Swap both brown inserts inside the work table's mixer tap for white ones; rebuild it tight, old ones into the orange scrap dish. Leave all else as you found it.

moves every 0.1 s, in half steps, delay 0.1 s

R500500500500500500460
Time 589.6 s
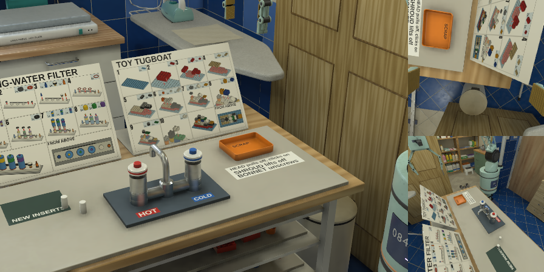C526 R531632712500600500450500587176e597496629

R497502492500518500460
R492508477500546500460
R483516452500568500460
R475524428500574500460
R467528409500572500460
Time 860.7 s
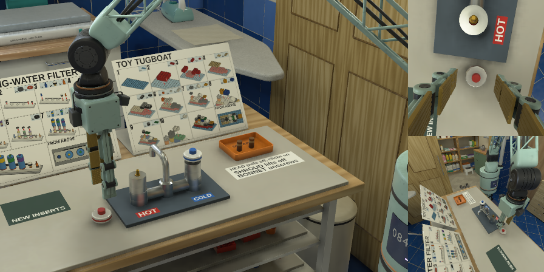C526 R436694566502600501549500413068e523533565

R497536497
R500518500
hold
hold
hold
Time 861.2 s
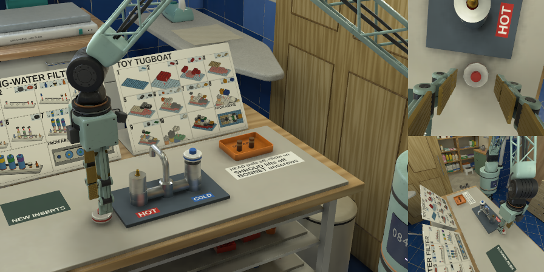C526 R435700565500600500549500413068e521535565

R500512500
R500528500
R500542500
R499544502
R497534501
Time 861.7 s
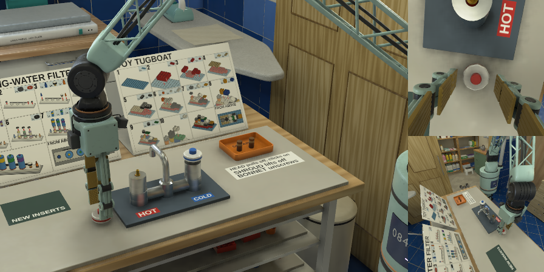C526 R435705565500600500549500413068e519538565

R500524500
R501512498
hold
hold
R499498502500500500460
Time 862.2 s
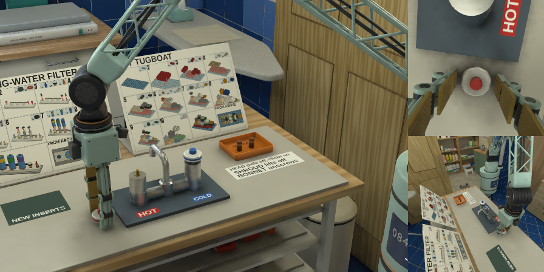C526 R435711565500600500549500413068e517541565

R499500502500500500460
R500500500500500500460
hold
R500500500500500500460
R500500500500500500490
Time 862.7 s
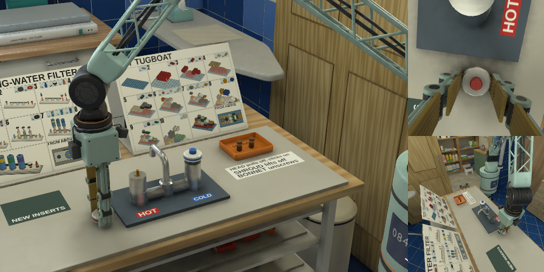C526 R435711565500600500549500413049e517541565

R500500500500500500490
R500500500500500500490
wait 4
R500486500
R500470500
R502442501
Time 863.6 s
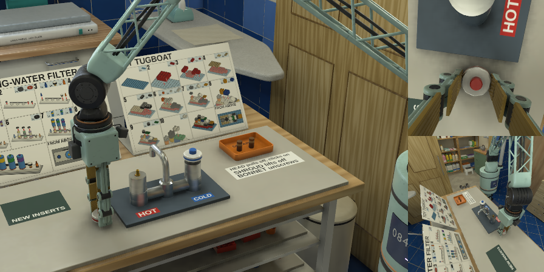C526 R435709565500600500549500413048e518539565

R503424503
R512406509
R519400516
R536408529
R553422541
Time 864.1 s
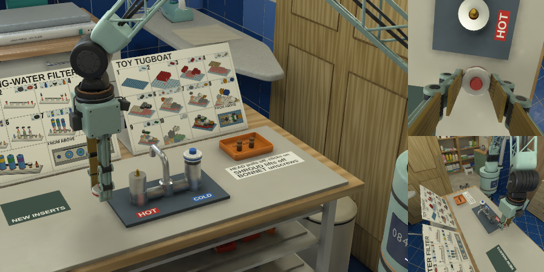C526 R438688568499600500549501413048e530525567

R565450552
R571474559
R565498554
R552508542
R533516526
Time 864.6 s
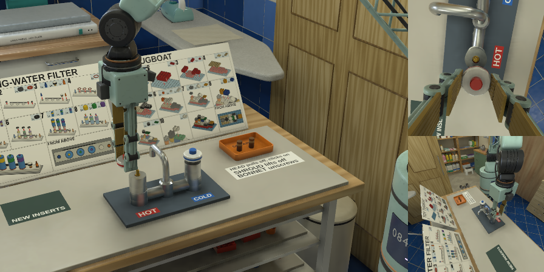C526 R454679581499600499549500413048e542514575

R518518514
R505512504
hold
hold
R500500500
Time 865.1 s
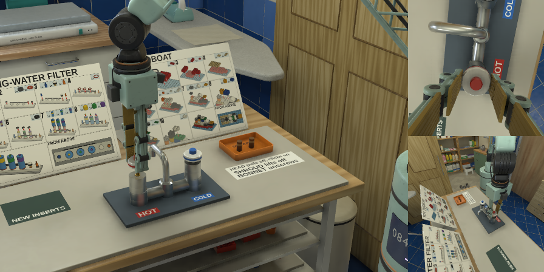C526 R457681583500600500549500413048e541514575

R500502500
R498506499
R498510499
R498514499
R498516499
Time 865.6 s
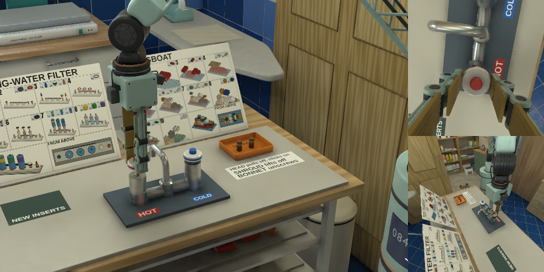C526 R457683583500600500549500413048e540515575

R500516500
R500514500
hold
R500508500
hold
